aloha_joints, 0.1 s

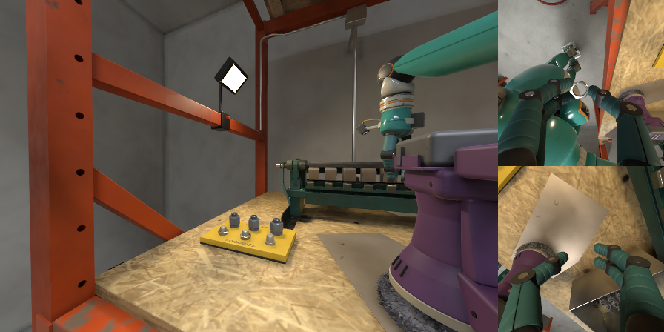R joints 104 56 -83 49 103 -97 70, 598 -338 1082, 0 0 -100, 58 -82 0, 38, tips 0 -28 145, 12 27 147, -12 27 146. L joints 105 82 -45 125 -42 101 53, 253 180 1208, -9 -19 -98, 88 -47 1, 19, tips 0 19 145, 12 -19 146, -12 -17 146. Torso joints 480. Base. Camera 199 1 1106, 100 1 -1, 1 -100 0
[1.833, 1.426, -0.791, 2.174, -0.727, 1.759, 0.922, 0.15, 0.000, 0.019, 0.145, 0.012, -0.019, 0.146, -0.012, -0.017, 0.146, 1.822, 0.983, -1.455, 0.858, 1.805, -1.689, 1.219, 0.30, 0.000, -0.028, 0.145, 0.012, 0.027, 0.147, -0.012, 0.027, 0.146, 0.480, 0.000, 0.000, 0.000]

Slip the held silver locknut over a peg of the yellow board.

[1.833, 1.426, -0.791, 2.174, -0.726, 1.759, 0.923, 0.03, 0.000, 0.014, 0.144, 0.012, -0.013, 0.145, -0.012, -0.015, 0.146, 1.822, 0.984, -1.455, 0.858, 1.805, -1.689, 1.219, 0.30, 0.000, -0.028, 0.145, 0.012, 0.027, 0.147, -0.012, 0.027, 0.146, 0.480, -0.004, -0.028, 0.001]
